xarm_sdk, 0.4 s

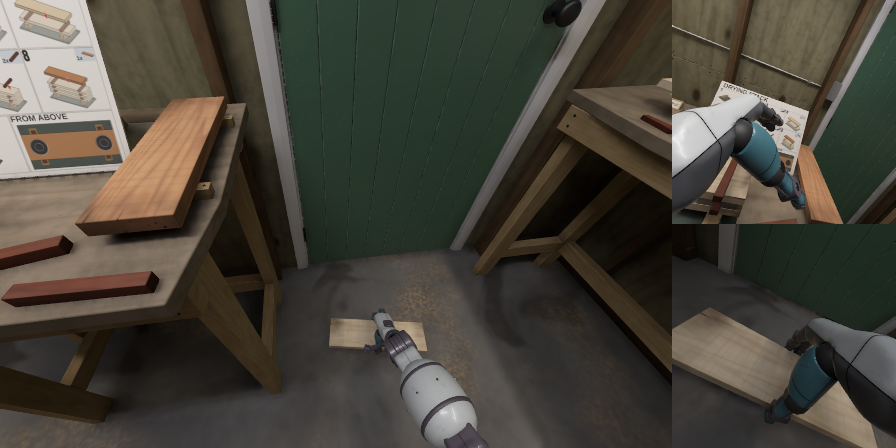R 651 -212 74, 3 8 -100, 99 -16 2, 104, tips 21 -4 153, 30 120 154, 5 121 154. L 491 442 1120, 44 -73 -52, -90 -36 -26, 119, tips 21 14 152, 30 -130 154, 6 -130 154. Base. Camera 292 -9 1115, 68 -7 -73, -11 -99 0
right.set_servo_cartesian([651.1, -211.7, 74.0, 179.0, -5.1, 81.0])
right.set_gripper_position(742)
right.move_thumb(21.5, -3.8, 153.5)
right.move_index(29.5, 120.0, 154.2)
right.move_middle(5.3, 120.9, 154.4)
left.set_servo_cartesian([491.0, 442.2, 1120.4, -153.7, -54.6, -90.1])
left.set_gripper_position(850)
left.move_thumb(21.4, 13.5, 151.9)
left.move_index(29.9, -129.6, 153.6)
left.move_middle(5.8, -130.1, 154.5)
base.move(0.0, 0.0, 0.0)

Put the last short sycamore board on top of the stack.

right.set_servo_cartesian([651.1, -211.2, 83.4, 179.0, -5.1, 81.1])
right.set_gripper_position(638)
right.move_thumb(22.6, 31.8, 154.2)
right.move_index(29.0, 95.6, 155.4)
right.move_middle(5.5, 108.4, 154.4)
left.set_servo_cartesian([490.7, 442.3, 1120.4, -153.7, -54.6, -90.1])
left.move_index(29.9, -129.5, 153.6)
left.move_middle(5.8, -130.0, 154.5)
base.move(0.1, 0.0, 0.0)
